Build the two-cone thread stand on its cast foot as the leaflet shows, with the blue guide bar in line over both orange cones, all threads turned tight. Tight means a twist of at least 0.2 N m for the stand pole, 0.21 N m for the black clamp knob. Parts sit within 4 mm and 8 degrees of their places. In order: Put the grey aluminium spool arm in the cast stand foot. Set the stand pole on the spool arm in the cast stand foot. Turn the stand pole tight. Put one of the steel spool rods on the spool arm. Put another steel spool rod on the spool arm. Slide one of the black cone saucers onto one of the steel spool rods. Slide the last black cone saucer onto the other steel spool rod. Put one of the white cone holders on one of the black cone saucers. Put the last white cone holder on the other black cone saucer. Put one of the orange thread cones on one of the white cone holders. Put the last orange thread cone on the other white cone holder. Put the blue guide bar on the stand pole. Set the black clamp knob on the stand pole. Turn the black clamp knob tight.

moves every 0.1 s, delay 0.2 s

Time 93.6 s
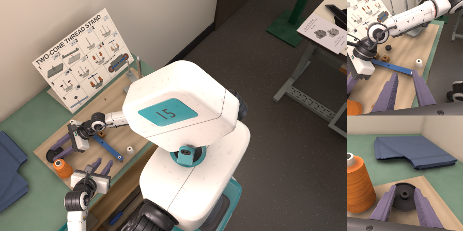C562 R374833379422553468462501593044e501788411 L437805362515566574598500481034e438779240

R500500500500500500465
hold
hold
hold
hold
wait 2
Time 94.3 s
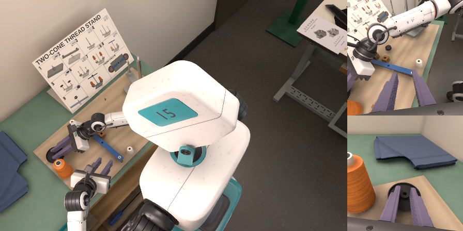C562 R374833379422553468462501593021e501788411 L437805362515566574598500481034e438779240

hold
R500491500
R501481501
R504473505500502500500
R507468510500504500500
R512463515500506500500e513505511
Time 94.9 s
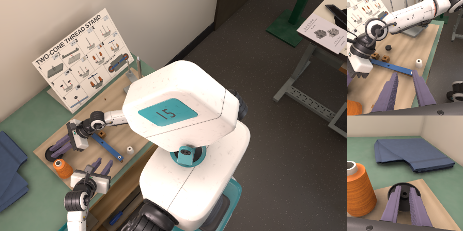C562 R374827379422553468463500593021e501788412 L437805362515566574598500481034e438779240

R516460519500507500500
R519459523500508500500
R520458526500508500500
R522460527500507500500
R523461528500506500500
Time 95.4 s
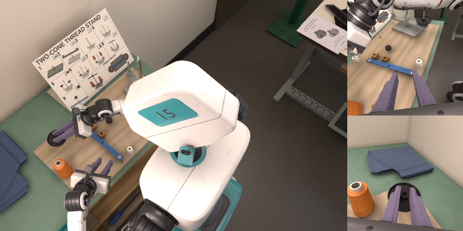C562 R384804391418553480477500597021e509789421 L437805362515566574598500481034e438780240

R524463529500506500500
R525464530500505499500
R526465532500505499500
R527467533500504500500
R527470534499503500500
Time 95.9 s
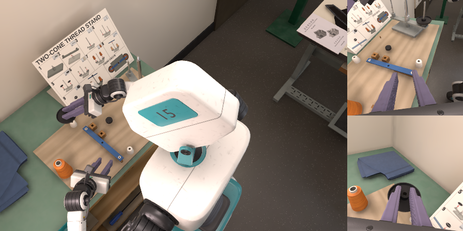C562 R397783408416553490488500599021e516785433 L437805362515566574598500481034e438780240

R528472535499502500500
R529474536500502500500
R529477537
R529481539
R530484540500501499500e527490515
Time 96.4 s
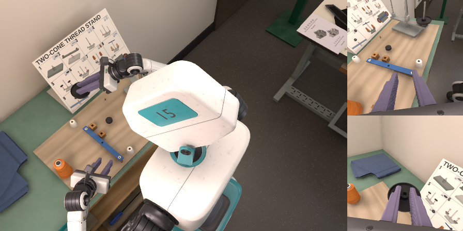C562 R413768428415553493492500600021e528778444 L437805362515566574598500481034e438780240

R530487541e528492512
R530491542500500500500e531492510
R530497544
R529501544
R527507544
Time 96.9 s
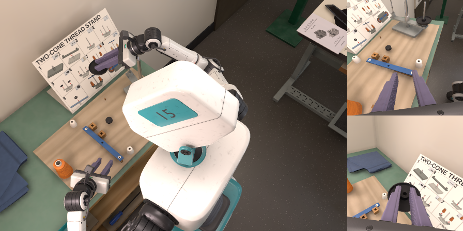C562 R428762448415553493493501600021e541774450 L437805362515566574598500481034e438779240

R526512543
R524518543e520502498
R521523542
R517528537500499500500
R514529533
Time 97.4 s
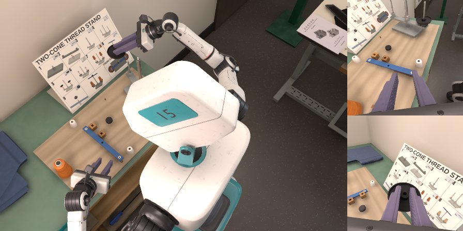C562 R444770475415553493492501600021e558773451 L437805362515566574598500481034e438780240

R510529527
R506527522
R504524517
R502520512
R501512506
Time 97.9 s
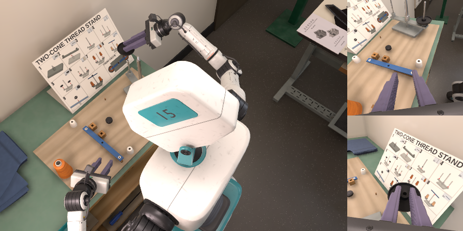C562 R449785489415553492491501600021e560776449 L437805362515566574598500481034e438780240

hold
hold
R500499500
hold
hold
